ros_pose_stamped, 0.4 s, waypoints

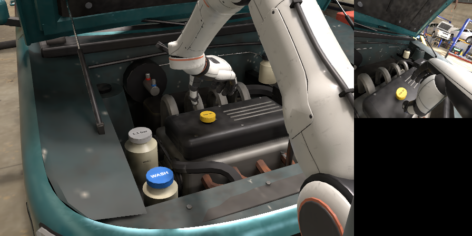R 830 -195 901, 39 -10 -92, 31 -92 23, 76, tips 21 18 176, 30 115 178, 6 115 177, -18 116 173, -39 119 155. Camera -123 292 1377, 82 -33 -47, -38 -92 -2
pose: {position: {x: 0.8300, y: -0.1948, z: 0.9012}, orientation: {x: 0.963, y: 0.178, z: 0.184, w: 0.086}}
gripper: {position: 0.0762}
thumb: {thumb_x: 0.0210, thumb_y: 0.0179, thumb_z: 0.1764}
index: {index_x: 0.0297, index_y: 0.1154, index_z: 0.1782}
middle: {middle_x: 0.0058, middle_y: 0.1155, middle_z: 0.1775}
ring: {ring_x: -0.0176, ring_y: 0.1158, ring_z: 0.1727}
little: {little_x: -0.0392, little_y: 0.1188, little_z: 0.1553}

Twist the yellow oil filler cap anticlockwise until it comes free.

pose: {position: {x: 0.8494, y: -0.2094, z: 0.8838}, orientation: {x: 0.978, y: 0.144, z: 0.136, w: 0.059}}
gripper: {position: 0.0623}
thumb: {thumb_x: 0.0213, thumb_y: 0.0237, thumb_z: 0.1765}
index: {index_x: 0.0297, index_y: 0.1112, index_z: 0.1782}
middle: {middle_x: 0.0058, middle_y: 0.1127, middle_z: 0.1775}
ring: {ring_x: -0.0176, ring_y: 0.1138, ring_z: 0.1727}
little: {little_x: -0.0392, little_y: 0.1168, little_z: 0.1553}
